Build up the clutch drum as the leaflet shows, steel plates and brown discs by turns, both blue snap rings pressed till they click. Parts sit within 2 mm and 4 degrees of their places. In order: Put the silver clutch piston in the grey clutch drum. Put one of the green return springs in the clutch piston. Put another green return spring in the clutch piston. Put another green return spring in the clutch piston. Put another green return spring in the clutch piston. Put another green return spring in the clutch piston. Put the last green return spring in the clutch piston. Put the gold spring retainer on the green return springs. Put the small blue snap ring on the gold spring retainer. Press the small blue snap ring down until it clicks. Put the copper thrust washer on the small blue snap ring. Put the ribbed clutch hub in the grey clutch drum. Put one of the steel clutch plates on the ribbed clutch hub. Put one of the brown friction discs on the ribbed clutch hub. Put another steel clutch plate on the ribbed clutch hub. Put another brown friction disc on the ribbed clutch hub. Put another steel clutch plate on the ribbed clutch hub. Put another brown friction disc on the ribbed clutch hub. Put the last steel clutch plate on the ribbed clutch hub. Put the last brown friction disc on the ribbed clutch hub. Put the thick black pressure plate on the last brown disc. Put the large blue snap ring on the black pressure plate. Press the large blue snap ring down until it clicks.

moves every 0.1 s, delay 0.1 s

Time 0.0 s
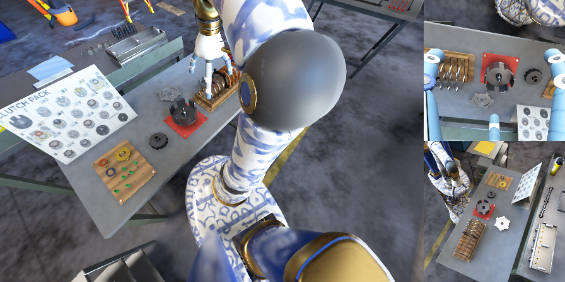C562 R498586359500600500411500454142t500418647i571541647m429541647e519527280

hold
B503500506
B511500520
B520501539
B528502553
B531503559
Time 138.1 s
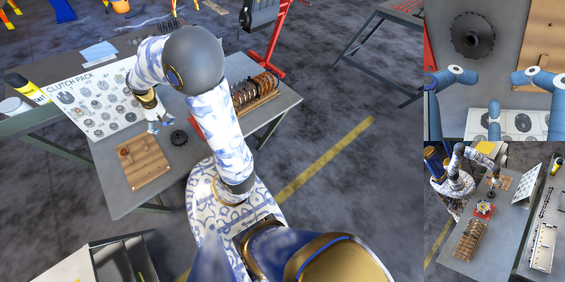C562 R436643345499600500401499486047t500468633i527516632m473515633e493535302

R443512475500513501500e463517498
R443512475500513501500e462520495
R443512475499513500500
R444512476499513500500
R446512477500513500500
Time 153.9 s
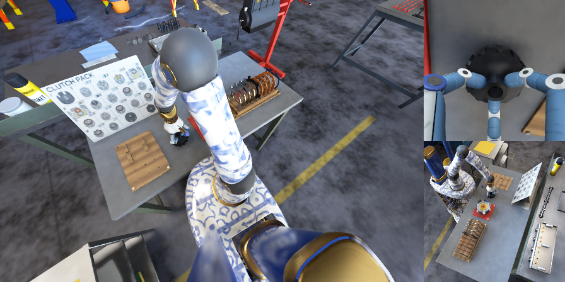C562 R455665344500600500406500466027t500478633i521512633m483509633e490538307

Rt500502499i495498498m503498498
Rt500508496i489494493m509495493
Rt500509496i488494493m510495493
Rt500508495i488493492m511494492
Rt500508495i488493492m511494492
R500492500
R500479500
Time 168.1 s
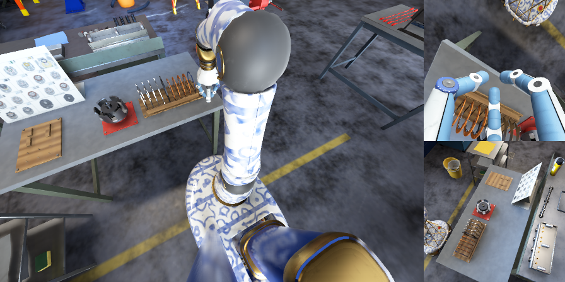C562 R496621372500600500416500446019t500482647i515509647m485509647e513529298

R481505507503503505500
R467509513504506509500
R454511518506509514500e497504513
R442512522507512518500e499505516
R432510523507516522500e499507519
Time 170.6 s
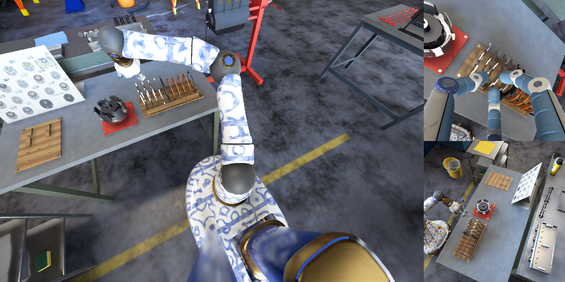C562 R411608390472581552585496552020t500482647i515509647m484509647e509572351

R497503489493505499500e486510502
R499502493496503499500e492506501
hold
hold
hold
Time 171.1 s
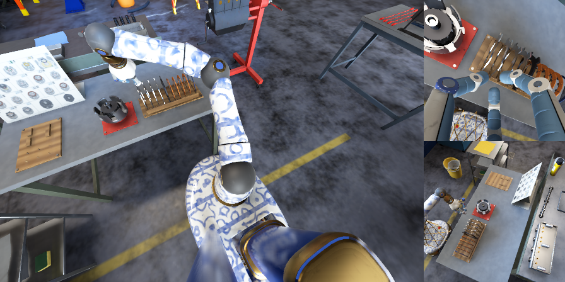C562 R410609384478587545589500545020t500482647i515509647m484509647e503577353

R498511505
R495524510
R493535515
R493538516
R494534514e496521507
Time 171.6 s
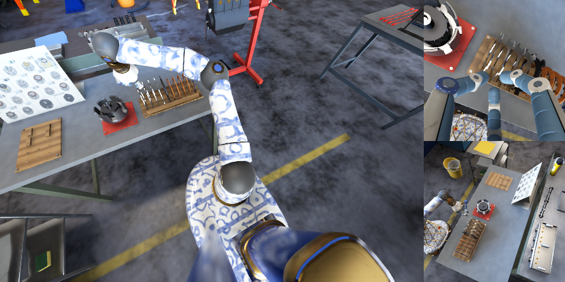C563 R408618388478587545589500545020t500482647i515509647m484509647e502581354

R495526510
R497514505
hold
R500500500500501500500
hold
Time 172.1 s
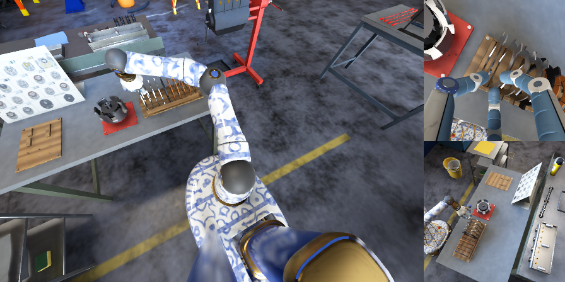C562 R406630392478587545589500545020t500482647i515509647m484509647e501588356

hold
R498512501
R495525502499499499500
R494528506
R495522509
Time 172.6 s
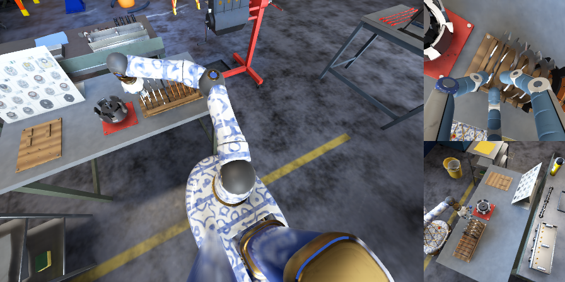C562 R405635393479587544589499545020t500482647i515509647m484509647e499590357

R497512506
hold
R500500500
hold
Rt500503500i497499500m503499500
Rt500505500i495498500m505497500
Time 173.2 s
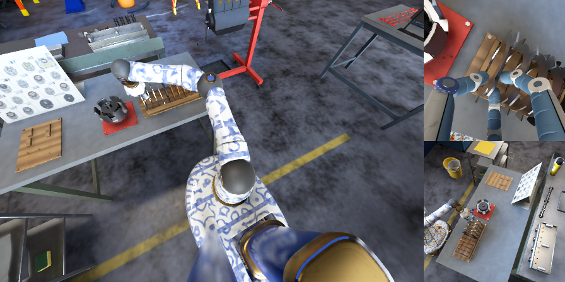C562 R403641395479587544589499545020t500482647i515509647m484509647e498593357

Rt500505500i495497500
Rt500505500i495497500m505497500
Rt500505500i495497500m505497500
Rt500505500i495497500m505497500
Rt500500499i495497499m501499499
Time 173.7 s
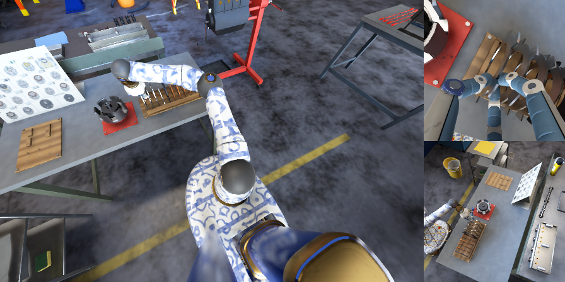C562 R403641395479587544589499545006t500489647i510506647m490506647e498593357

Rt500508496i491494494m510494494
Rt500523485i474484478m527484478
Rt500535474i464478460m538477460
Rt500537469i461477452m540476452
Rt500535470i462477453m539477453
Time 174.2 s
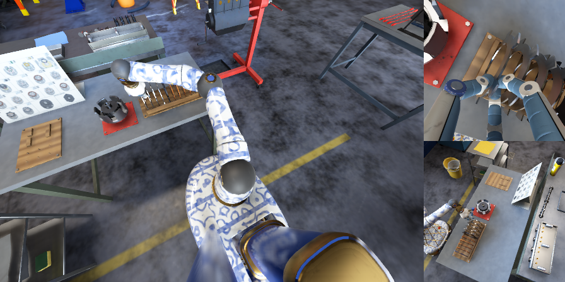C562 R403641395479587544589499545000t500491646i505504645m495504645e498593357

Rt500535471i462477454
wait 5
R501498499
hold
hold
hold
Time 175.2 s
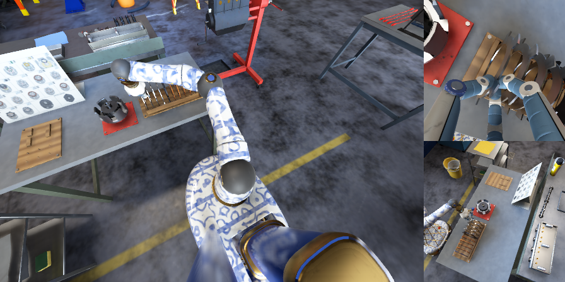C562 R403641395479587544589499545000t500492645i505504645m495504645e498593357

R500490500
R500480500
R500475499e497491497
R499475499501499499500e496491496
R495474496504495497500e493488494
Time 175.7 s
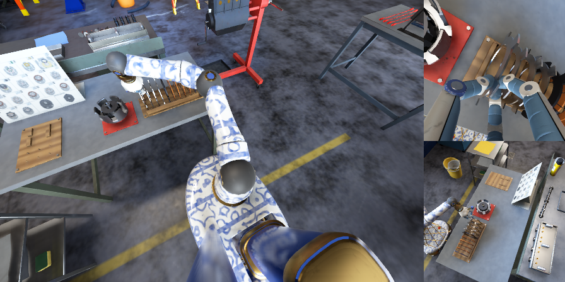C562 R403633395479587544589499545000t500492645i505504645m495504645e498590356

R490474493508489494500
R485484490513483490500
R483495489516479487500
R481501488518476486500
R482503488518476487500
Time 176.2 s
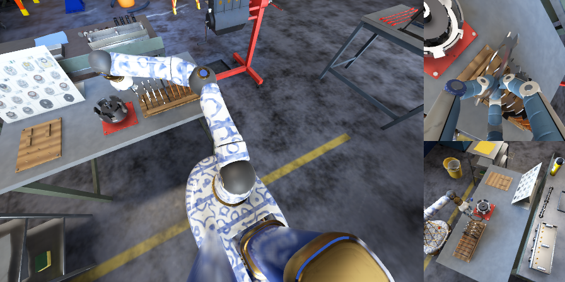C563 R397625391479581555572475565000t500492645i505504645m495504645e492584352

R481503488518476487500
R481503488519477486500e490498495
R480504485521479486500e488499494
R480505484522481487500
R479505482524483489500
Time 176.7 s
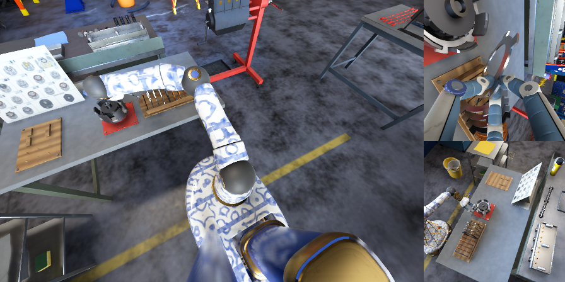C563 R386627384471565570530436571000t500492645i505504645m495504645e487582349

R479506481527485490500
R478507479529489492500m538476454
R478508478530491494500e470509485
R478508478530493495500e468514484
R480509480530494496500e468516482
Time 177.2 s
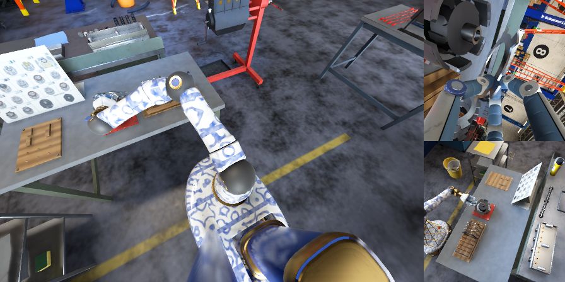C562 R374629375461529587504406534000t500492645i505504645m495504645e475582343

R484513483524495498500e472518484
R489517488517497499500e480520489
R495511494509498499500
R499504498
hold
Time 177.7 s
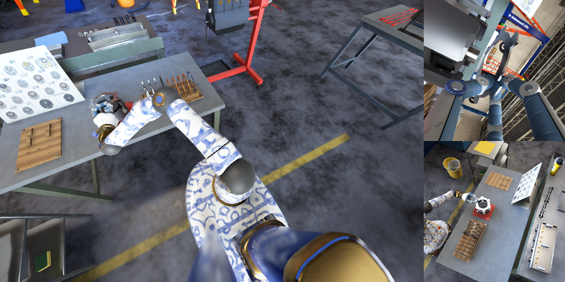C563 R367635368455502589499400502000t500492645i505504645m495504645e462590336

hold
R499509499
R499517498499501501500
R499519498
R500515500
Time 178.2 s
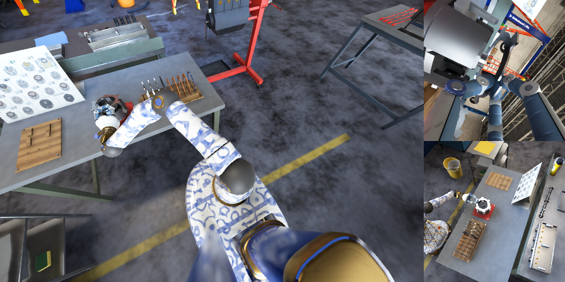C562 R367640367456503590499400503000t500492645i505505645m495504645e461593335

R501513500
R500512500
R500507500
hold
hold
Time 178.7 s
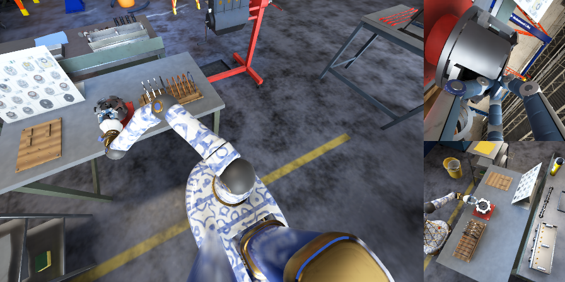C563 R367645367456503590500400503000t500492645i505505645m495505645e459597335

hold
R500499500496500498500i462476455m538476455
R500499499492500495500t500525481i470481469m530481469
R501502499488500493500t500506495i491493491m509493491
R501506498486500493500t500492501i509503500m491503500e508493506
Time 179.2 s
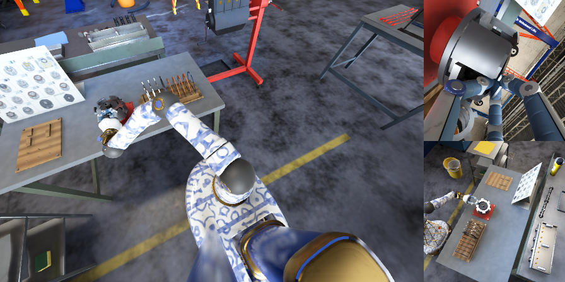C563 R367646367456512589495401511000t500492645i505505645m495505645e460595335

R501503497484500493500t500490502i510505502m490505502e509493507
R502498495484500492500t500491501
R503493494484500492500t500494501
R503492493485499493500
R503494492486499494500i501500500m499500500
